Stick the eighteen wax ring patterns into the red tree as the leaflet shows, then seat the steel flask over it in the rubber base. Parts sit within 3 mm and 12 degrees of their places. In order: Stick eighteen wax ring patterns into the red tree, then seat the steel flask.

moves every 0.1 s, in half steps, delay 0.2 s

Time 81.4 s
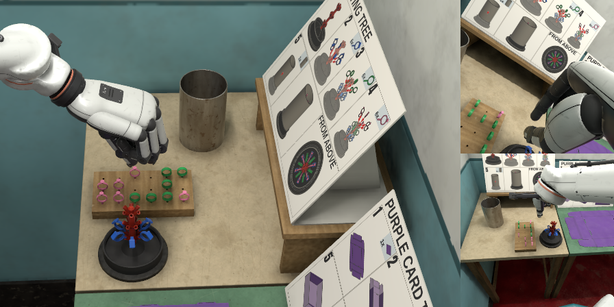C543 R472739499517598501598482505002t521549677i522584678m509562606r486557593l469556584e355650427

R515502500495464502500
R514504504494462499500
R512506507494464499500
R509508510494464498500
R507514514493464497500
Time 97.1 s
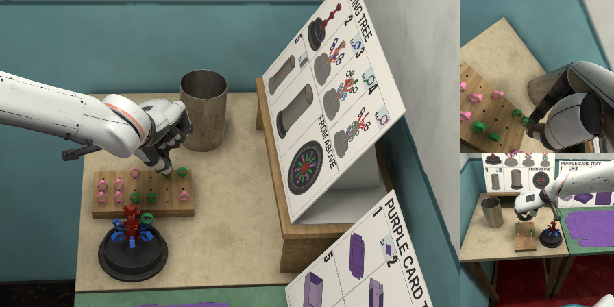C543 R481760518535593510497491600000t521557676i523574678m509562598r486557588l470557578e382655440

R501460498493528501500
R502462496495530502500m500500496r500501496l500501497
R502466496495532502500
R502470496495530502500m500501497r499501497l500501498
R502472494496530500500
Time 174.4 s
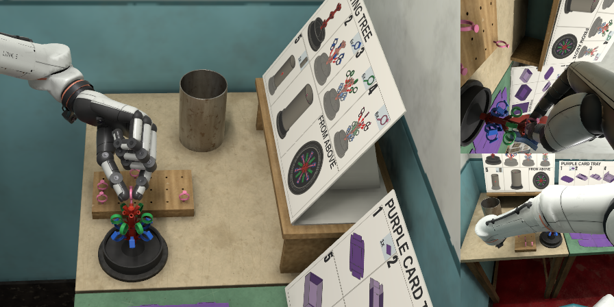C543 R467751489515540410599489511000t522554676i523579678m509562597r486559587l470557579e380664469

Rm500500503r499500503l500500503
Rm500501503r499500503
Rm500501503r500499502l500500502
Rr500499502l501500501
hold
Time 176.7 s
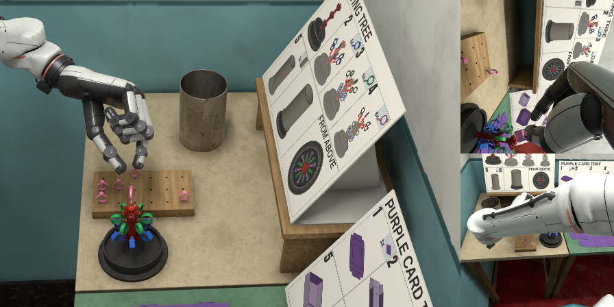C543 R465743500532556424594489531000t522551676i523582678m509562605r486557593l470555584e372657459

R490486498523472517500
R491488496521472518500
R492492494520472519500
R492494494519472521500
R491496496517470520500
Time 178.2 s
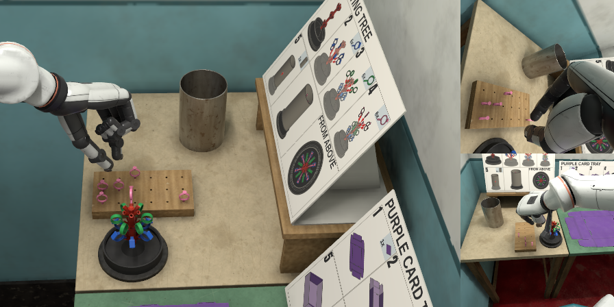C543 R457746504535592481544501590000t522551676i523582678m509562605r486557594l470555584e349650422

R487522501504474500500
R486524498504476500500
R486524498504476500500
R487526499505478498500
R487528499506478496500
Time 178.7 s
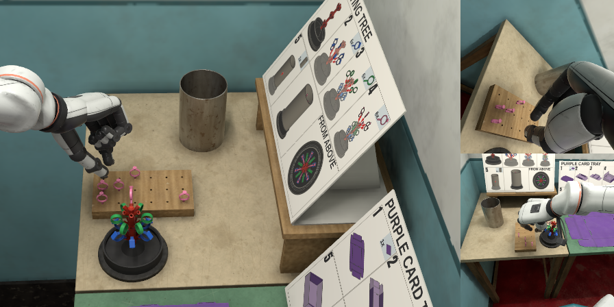C543 R453752505539592493521498598000t522551676i523582678m509562605r486557594l470555584e348650422

R490528498506478496500
R491528496507476494500
R493528495507478494500
R495526496506484496500
R498526499503490497500
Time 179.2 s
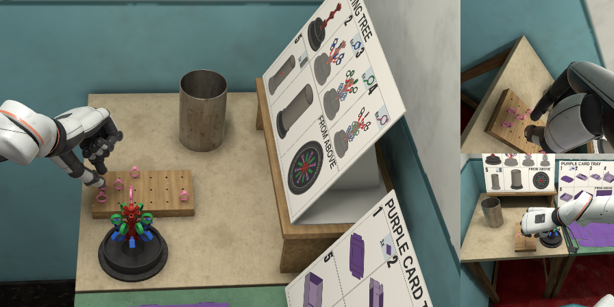C543 R450759506543590507499492600000t522551676i523582678m509562605r486557594l470555584e350650424

R501524498
R501514498
hold
hold
hold
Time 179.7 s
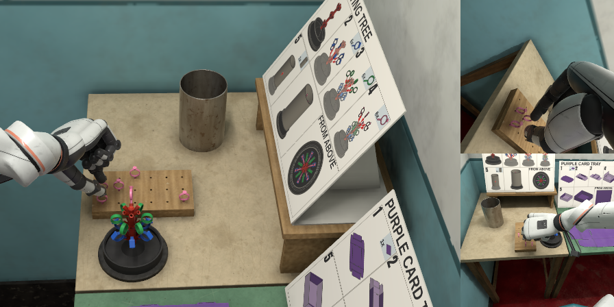C543 R450765506544589512493490599000t522551676i523582678m509562605r486557594l470555584e353650427

hold
hold
R499498502
hold
R500500500
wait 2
R503514499
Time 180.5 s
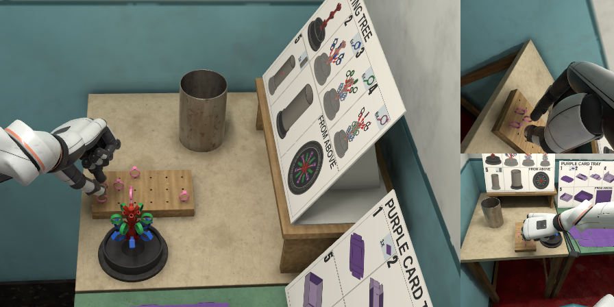C543 R450764507544589512493490599000t522551676i523582678m509562605r486557594l470555584e354650427

R505528498
R503532497
R501528498
R498522499
R498516499
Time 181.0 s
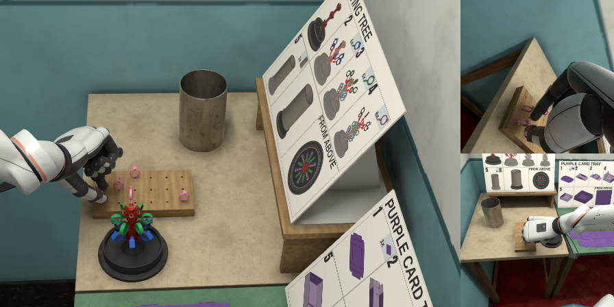C543 R451770506544589512493490599000t522551676i523582678m509562605r486557594l470555584e357650429

R499508497
hold
hold
R500498500
hold
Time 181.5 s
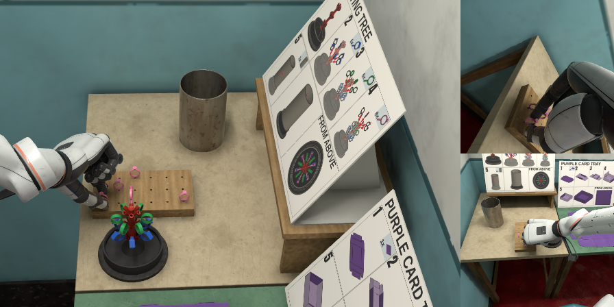C543 R451773506544589512493490599000t522551676i523582678m509562605r486557594l470555584e360650430

hold
hold
hold
hold
hold
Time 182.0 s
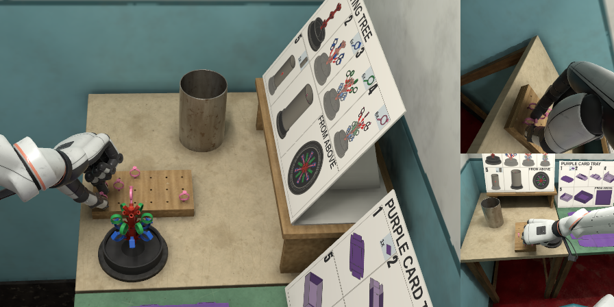C543 R451773506544589512493490599000t522551676i523582678m509562605r486557594l470555584e360650430

hold
hold
Rt500504500i500497500
hold
Ri500496500
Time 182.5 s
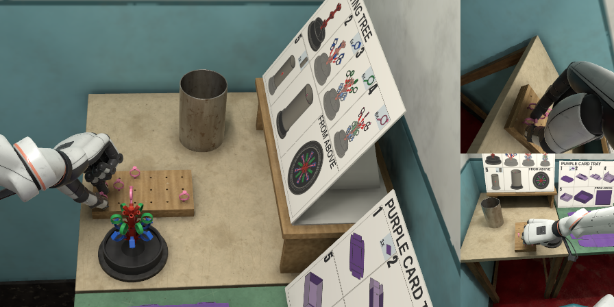C543 R451773506544589512493490599000t522551676i523582678m509562605r486557594l470555584e360650430

Rt499503500i500496500
Rt499503500
Rt500504500i501496500
R500496500t500502499i500498499m500500499
R500492500t501505498i501493498m500500496r500501496l500501497
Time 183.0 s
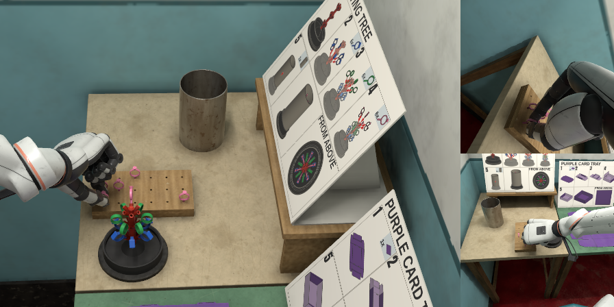C543 R451773506544589512493490599000t521557676i523577678m509562605r486557594l470555584e360650430

R499482497t501506498m500499495r500500496l501500496
R499472497t501504499i501496499m500500495r500500496l501501496
R500462500t500504499m500500495r500500496l501501496
R500454500m500500496r500501496
R507446499500496504500i500496499m500500496r500501496l500501497
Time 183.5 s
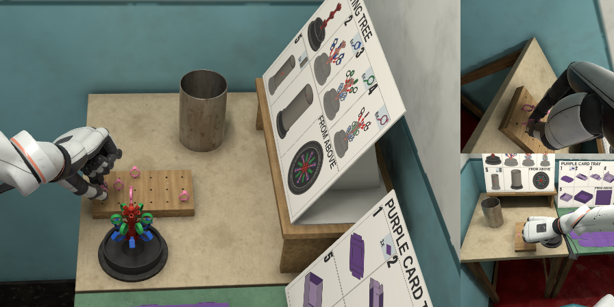C543 R451769506545589512493490599000t522559676i524574678m509562600r486557589l470556580e357650429

R522442499499490517500m500500496r500501496l500501497
R536446496495486526500t501505498i501495498m500500496r500501496l500501497
R549450493492482529500m500501496l500501497
R555448489491482531500i501495498m500501497r499501497l500501498
R558452486490482533500m500501497r499502498l500501498
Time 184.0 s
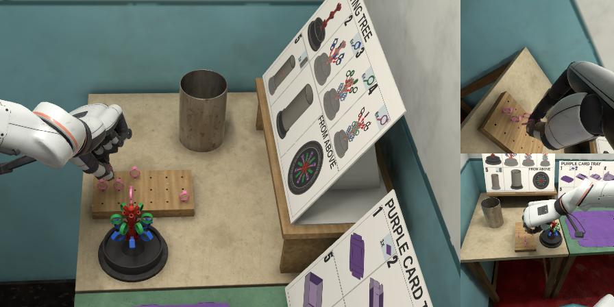C543 R455754506532594514486490599000t521559676i524573677m509562593r486559583l470558575e358650429

R560456482489480530500
R557464479488480528500
R557470474488482528500t501505499m500501499r500501499
R553478473488482528500
R550484469486480527500
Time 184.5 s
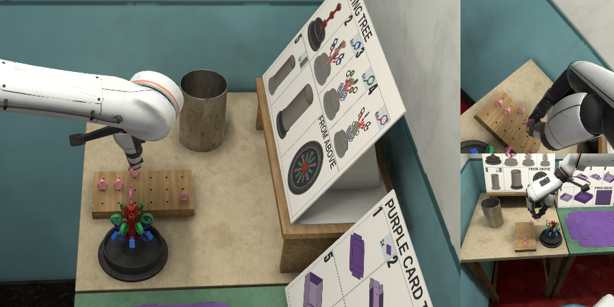C543 R469742501504600508470493595000t521559675i524573677m509563589r486560580l469559572e383655436

R544494469485480526500
R539502471485482526500
R529512473483484525500
R517520477483486523500
R495528481489492515500
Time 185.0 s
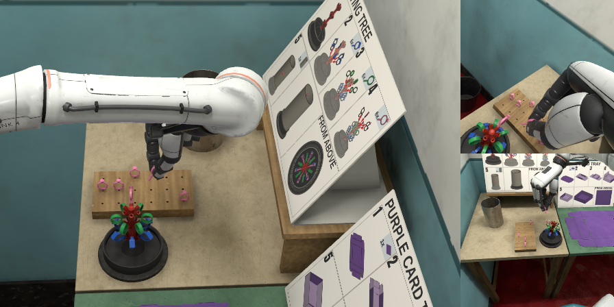C543 R480739492480598494455496589000t522559676i524573677m509564589r486561580l469559572e411671442

R479530482
R476522485499498502500
R485514489
hold
hold
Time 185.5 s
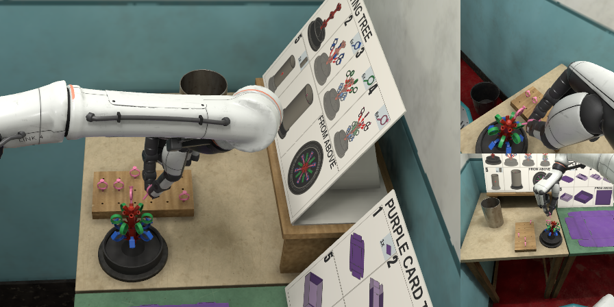C543 R478746487472595487450497587000t522559676i524573677m509564589r486561580l469559572e417677444

hold
hold
R494502498502504496500
R491506496503506493500
R490504493
R493504495
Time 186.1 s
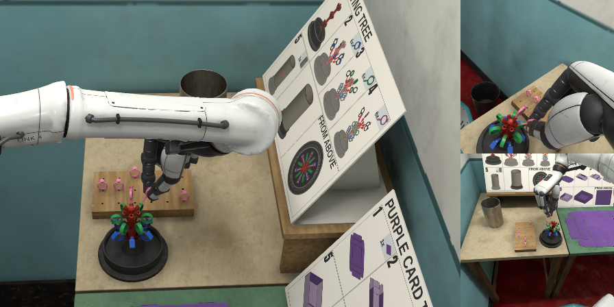C543 R477747487472595488451497587000t522559676i524573677m509564589r486561580l469559572e416676443

R493506495
R493506495
R492504494
R492504494
R493504495
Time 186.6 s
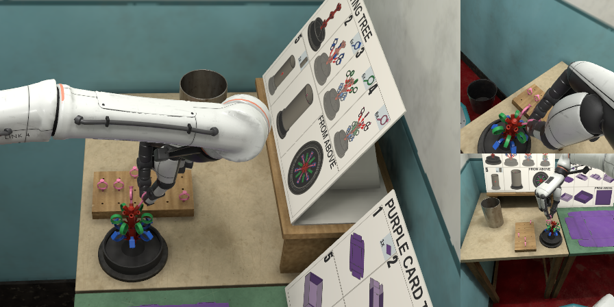C543 R476749486474596489453497588000t522559676i524573677m509564589r486561580l469559572e413673442

R495504496
hold
hold
Rt501504499i500497499
Rm500499501l501500501
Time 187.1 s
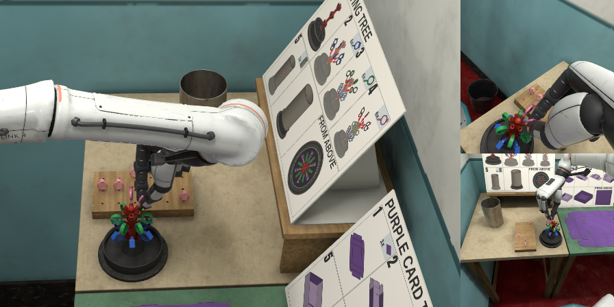C543 R474750485474596489453497588000t521559676i524573677m509564589r486561580l469559572e413672442

R496500498r500500501
Rm500499502
R496500498
R496500498t502505499i501496499
Rm500501499r500500499
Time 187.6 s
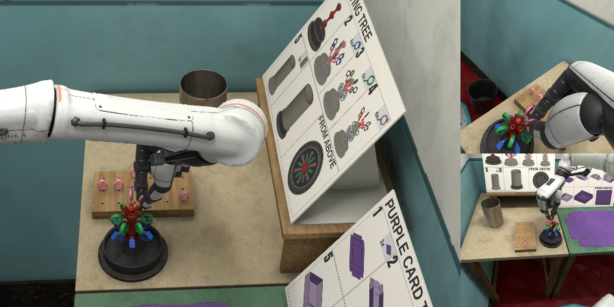C543 R474750485474596489453497588000t521559676i524574677m509563590r486561581l469559573e413672442

Rt502505498l500500499
Rt501502499i500498499m500500499
Rt500499500i499500500m500499501r500500501l500500501
Rt500499500i500501500r500500501l500500501
Rt500498500i500502500
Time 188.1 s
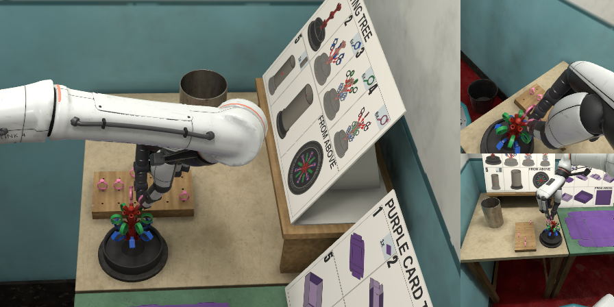C543 R474750485474596489453497588000t521560676i524574678m509564590r486560580l469559572e412672442

Rt501498500i500502500
Rt500497500i499503500l501500500
Rt500495500i499505500
Rt500496500
Rm500500503r500499503l501498503
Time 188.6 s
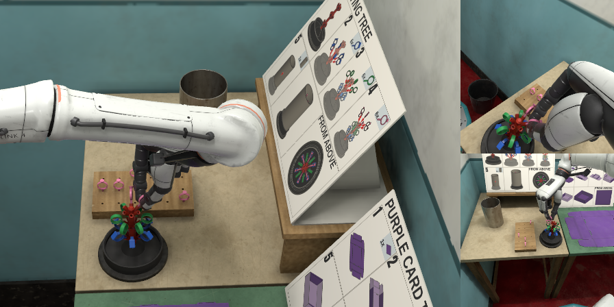C543 R474750485474596489453497588000t521557676i523576678m509563591r486560581l469559573e412672442

Rt501498501i500502501r499500505l500499503
Ri500502501m500499510r500499506l501496505
Rr500500505l501498507
Rt500499500m499501505r500499503
Rm499500503r500500503l500501504
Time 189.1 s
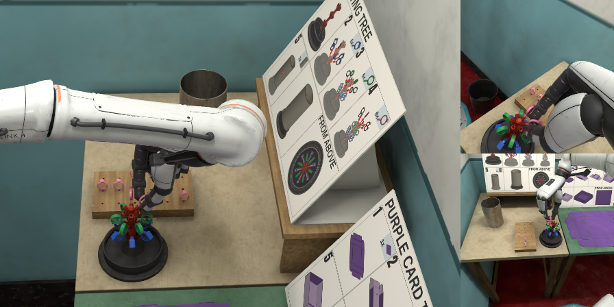C543 R474750485474596489453497588000t521552676i523582678m509562596r486560586l469557577e412672442

Rm500500503r500500503l500500503
R501498503r500500503
R509496508m500500502r500499502
R518492514
R523484517r500499501
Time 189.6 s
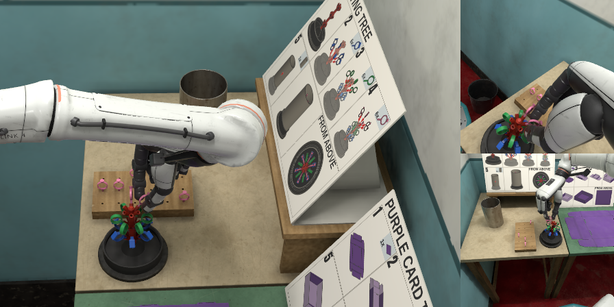C543 R474750485474596489453497588000t521551677i523582678m509562604r486559592l469555584e413672442

R519482526505504493500r500499501
R508486536512512481500
R492492544515518474500
R477498549517520470500
R465508550517520470500
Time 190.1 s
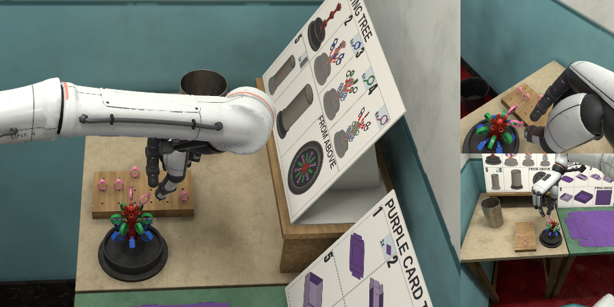C543 R480748492479598494456496590000t521551677i523582678m509562605r486557594l469555585e413673443

R455516548516520472500
R447522547514520473500
R443526543514522473500
R440530538512522472500
R437534530510522472500
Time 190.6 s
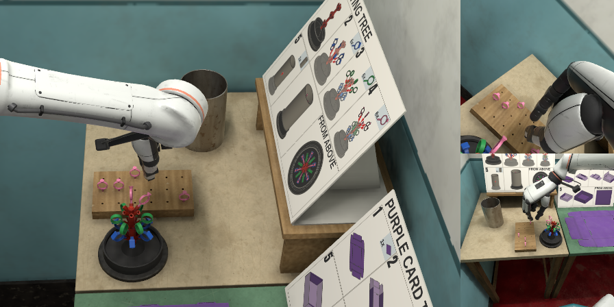C543 R472751507503600507472494596000t521551677i523582678m509562605r486557594l469555585e391658440

R441536525510522472500
R446536518508522471500
R462532508505518478500
R481528498
R495518496502502496500
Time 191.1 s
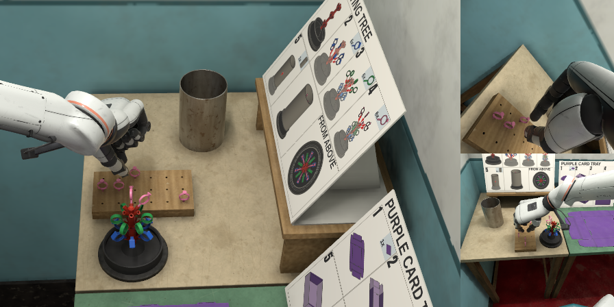C543 R459760516530595511491491599000t521551677i523582678m509562605r486557594l469555585e368651434

R499508497
hold
hold
hold
R503510497
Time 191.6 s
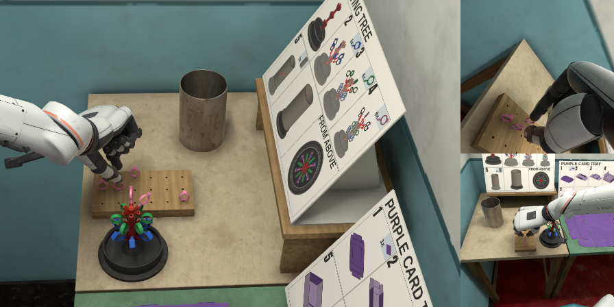C543 R457765516535593511495490599000t521551677i523582678m509562605r486557594l469555585e366651433

R506520496
R505526498
R501526498
R498524499
R498516499
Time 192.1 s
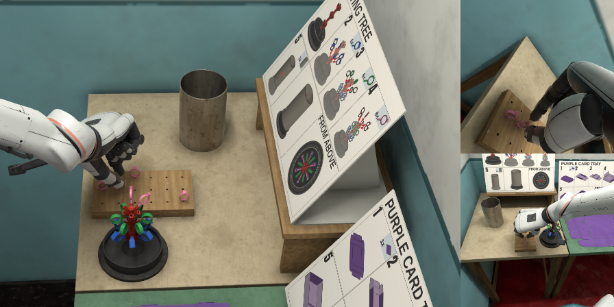C543 R458769516535593511495490599000t521551677i523582678m509562605r486557594l469555585e368651435

R499512497
R499506497
hold
hold
Rt500505500i500495500
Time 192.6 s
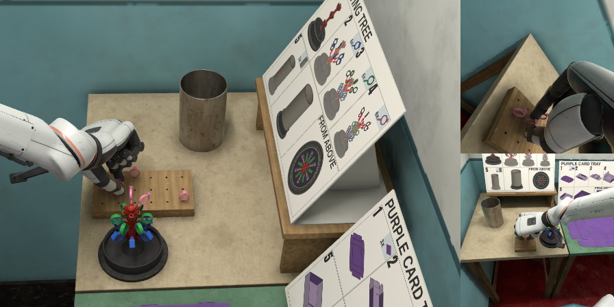C543 R458773516535593511495490599000t521551677i523582678m509562605r486557594l469555585e371652436

hold
Rt500505500i501494500
Rt500504500i501495500
R500496500t500502500
R500490500t500504499i500494498m500500499r500500499l501500499
R499480497t500508498i501491497m500500495r500500496l501501496
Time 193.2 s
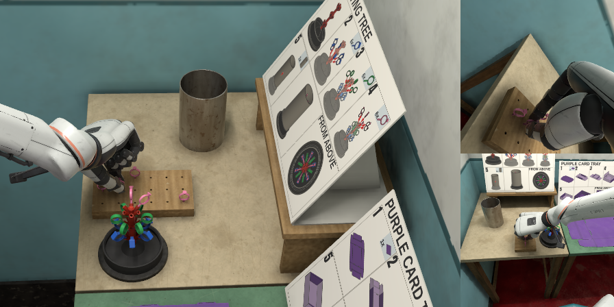C543 R458773516535593511495490599000t521556677i524576679m509562605r486557594l469555585e371652436

R499472497t500506498i501494498
R501462498t501506498m500500495r500500496l501501496
R500452500m500500496r500500496l500501497
R507442494499504506500m500500496r500500496l500501497
R520434483499510517500m500500496r500501496l500501497
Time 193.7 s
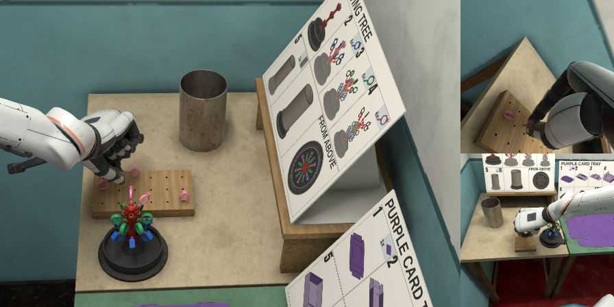C543 R458766516535593511495490599000t521558676i524573678m509562599r486557589l470556580e368651434

R533432468498516525500t501506498i501494498m500500496r500501496l500501497
R545432456498520530500t501507498i501493498m500500496l500501497
R551434448499522532500m500501496r499501497l500501497
R556440441501522533500r499501497
R559446434501522533500m500501498r499502498l500501498
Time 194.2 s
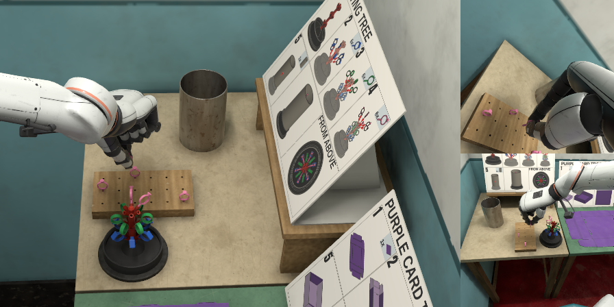C543 R465748508518598508509490599000t521558676i524573678m509562592r486558583l469558575e366651432

R557458427502522531500
R555472423502522531500m500501499r500502498
R549486421504522532500
R543500425506522533500
R534512430506522531500
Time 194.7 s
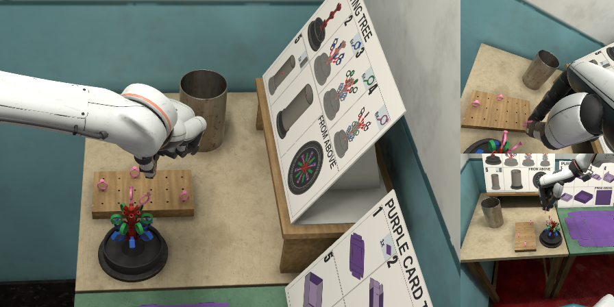C543 R478736490490599510531493595000t521557677i524572678m509564590r486561580l469560572e378653432

R523522440507522529500
R508528456507518525500
R493532475506512518500
R477534497t502506499i501497499m500499501r500500501
R473526508t501504499i500498499m500499503r500499503l501499502
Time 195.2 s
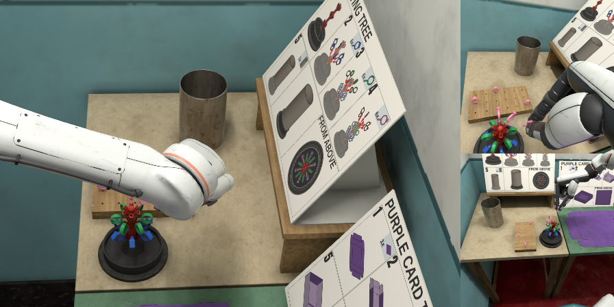C543 R483741475467592522550497587000t521557677i524572678m509564589r486561579l469560572e392658429

R479518508498500499500m500499504r500499504l501498504
R488510503t501505499i500496499m500499504r500499503
Rt501504499i500497499m500499503r500499502
hold
Rm500500502r500499502l501500501
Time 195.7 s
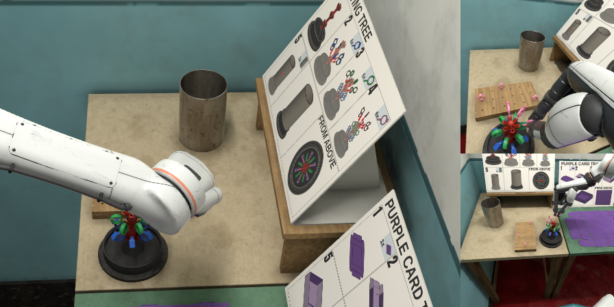C543 R478747476466591522551498586000t521558677i523574679m509563594r486560584l469558576e391657429

hold
R495500502
R490504504
R489506506
R490506504
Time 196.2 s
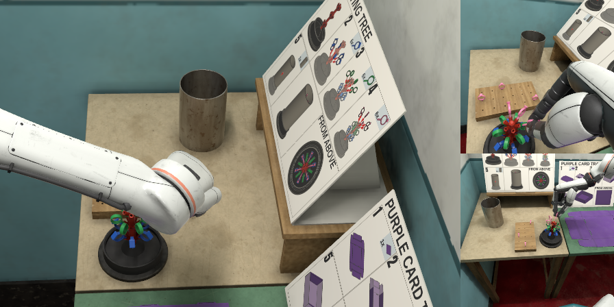C543 R478747476466591522551498586000t521558677i523574678m509562596r486558586l470557577e390657429

R493506501
R493506501
R492504503
R492504503
R493502501
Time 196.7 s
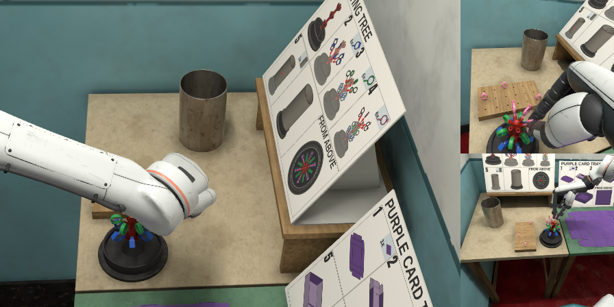C543 R476749477466591522551498586000t521558677i523574678m509562596r486558586l470557577e389656429

hold
hold
R498500499
hold
Rt500502499i500498499
